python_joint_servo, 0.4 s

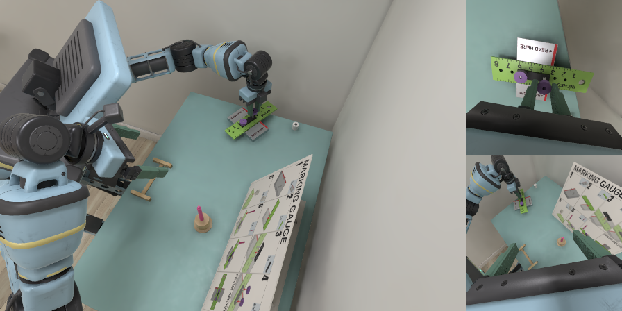R joints 145 39 -47 106 -76 103 34, 433 -144 381, 46 45 -77, 69 -72 0, 110. L joints 123 32 -72 64 -98 106 164, 648 281 73, 0 0 -100, 72 69 0, 26. Torso joints 309. Base. Camera 647 -447 862, -6 55 -84, 99 11 0
right.servo_j([2.534, 0.684, -0.818, 1.855, -1.320, 1.796, 0.593])
right.gripper.move(0.110)
left.servo_j([2.150, 0.564, -1.255, 1.114, -1.714, 1.848, 2.861])
left.gripper.move(0.026)
torso.move(0.309)
base.move(0.000, 0.000, 0.000)

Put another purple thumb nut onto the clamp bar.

left.servo_j([2.132, 0.580, -1.255, 1.143, -1.718, 1.835, 2.897])
left.gripper.move(0.000)
